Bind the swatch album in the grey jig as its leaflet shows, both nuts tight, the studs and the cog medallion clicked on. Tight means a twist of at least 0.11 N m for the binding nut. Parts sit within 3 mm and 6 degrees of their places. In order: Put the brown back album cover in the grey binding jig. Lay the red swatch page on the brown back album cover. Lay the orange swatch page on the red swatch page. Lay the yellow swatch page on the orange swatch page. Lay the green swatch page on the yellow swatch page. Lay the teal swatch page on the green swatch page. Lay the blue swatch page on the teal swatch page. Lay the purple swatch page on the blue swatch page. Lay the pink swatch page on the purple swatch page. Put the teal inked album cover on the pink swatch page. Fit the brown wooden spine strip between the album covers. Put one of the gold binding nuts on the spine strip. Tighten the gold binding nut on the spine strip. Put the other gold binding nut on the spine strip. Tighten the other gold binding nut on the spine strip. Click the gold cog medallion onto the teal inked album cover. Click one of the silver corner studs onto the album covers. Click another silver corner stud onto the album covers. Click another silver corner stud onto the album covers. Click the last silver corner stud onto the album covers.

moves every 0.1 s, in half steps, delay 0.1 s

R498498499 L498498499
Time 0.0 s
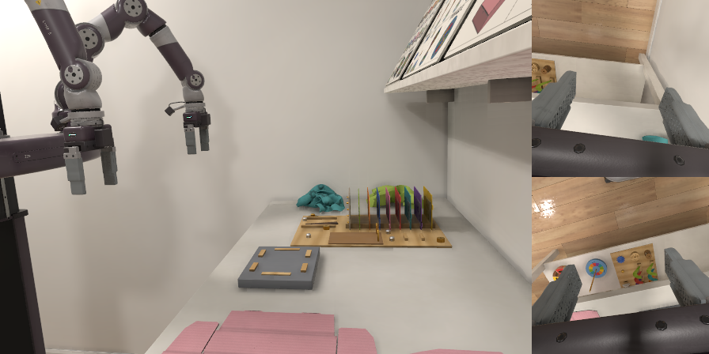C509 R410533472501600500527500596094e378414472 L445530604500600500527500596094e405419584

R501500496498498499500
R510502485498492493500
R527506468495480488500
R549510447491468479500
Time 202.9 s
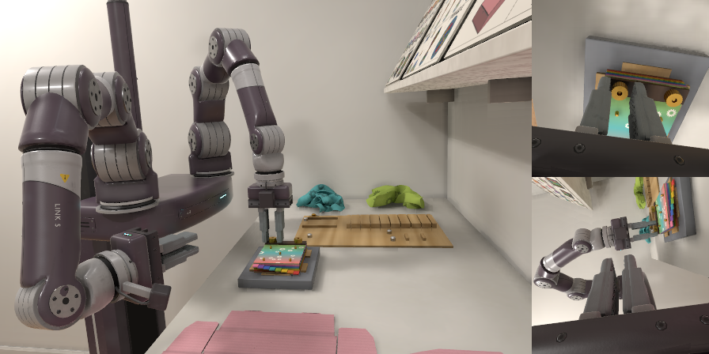C509 R468550420559500581500600500012e431489404 L502574489500600500600500497024e482459523

L497500503501384498500
L499498502500388500500
L500498503500386500500
L500498503500388500500
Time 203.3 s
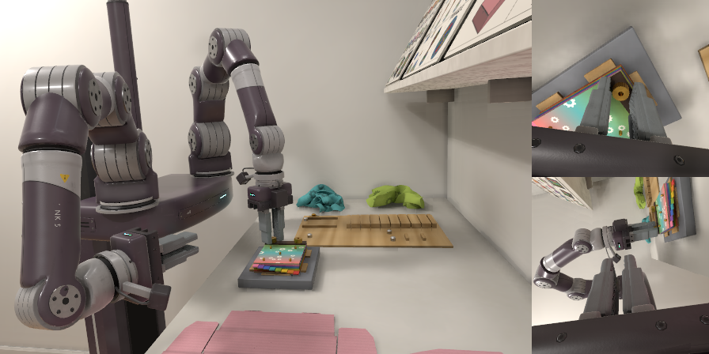C509 R468550420559500581500600500012e431489404 L501574489500600501568500574024e482459523

L499500502498388499500
L499500502498386499500
L497498503500384500500
L499498502500386500500
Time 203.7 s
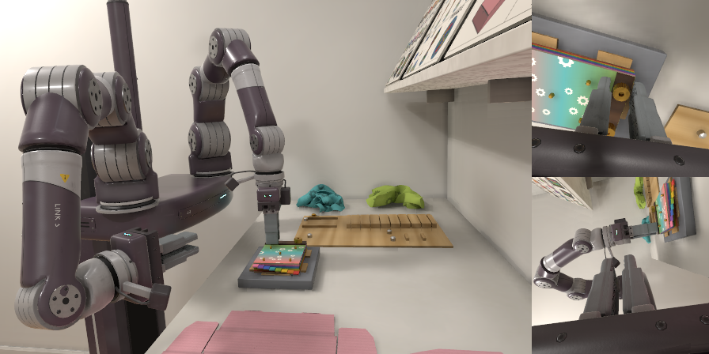C509 R468550420559500581500600500012e431489404 L501574489500600500490500599024e482459523

L500498503501386498500
L500498503501386498500
L499498502500388500500
L499500502498388499500
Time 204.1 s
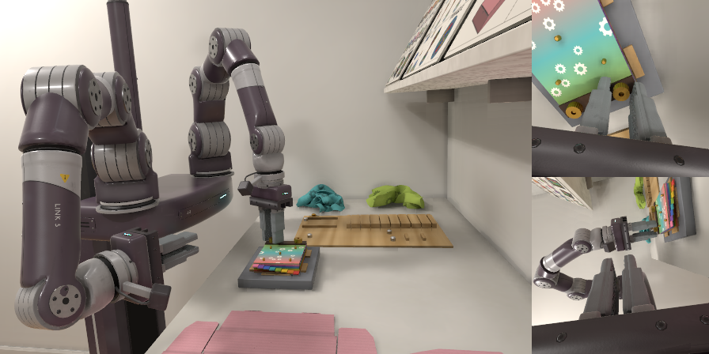C509 R468550420559500581500600500012e431489404 L501574489499600500419499558024e482459523

L499500502498388499500
L497498503500412500500
L500498503500454500500
L500498503501490498476
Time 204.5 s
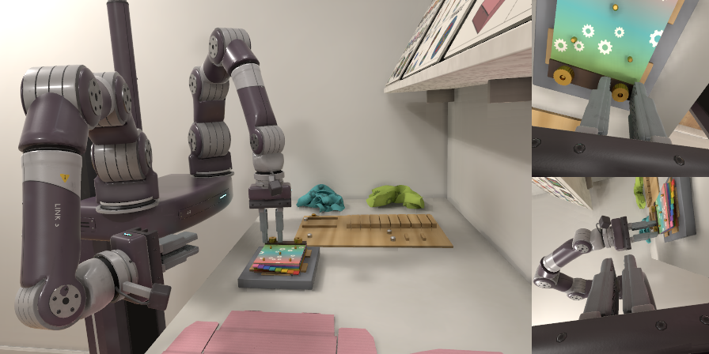C509 R468550420559500581500600500012e431489404 L501574489500600500400500501024e482459523

hold
hold
hold
L499500502499524502500
